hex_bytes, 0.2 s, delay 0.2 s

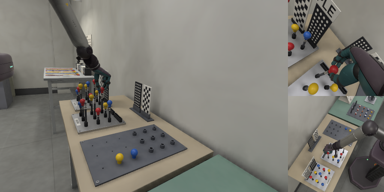R -239 214 858, 0 100 0, 61 0 80, 20, tips 15 31 124, 24 65 126, 6 66 125, -10 43 56, -22 42 51. Base. Camera 1208, 2 27 96, 100 -8 0

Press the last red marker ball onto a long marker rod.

8067FD804800800800F308008008008008008007F97F37F3800800800800800800800800800
